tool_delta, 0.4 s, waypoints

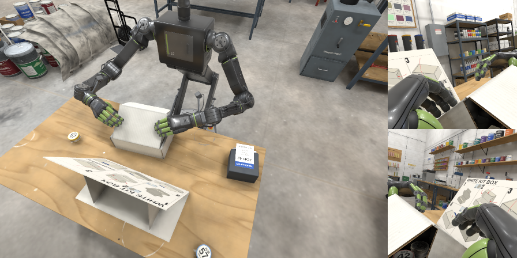R -330 638 572, 73 66 -17, 33 -57 -75, 94, tips 15 -8 124, 20 99 125, 4 102 125, -12 97 122, -27 99 105. L -132 637 523, -73 66 17, 64 57 52, 48, tips 15 -15 124, 21 -79 125, 5 -78 125, -12 -77 122, -28 -79 109. Base. Camera 767, 1 78 62, 100 -1 0

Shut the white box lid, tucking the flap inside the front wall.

R504500457515495500499t501501501i501502501m500499500r500504500l500501500 L497504495485500508513t500508500i500495500m499494500r500493500l500493500 B500500500
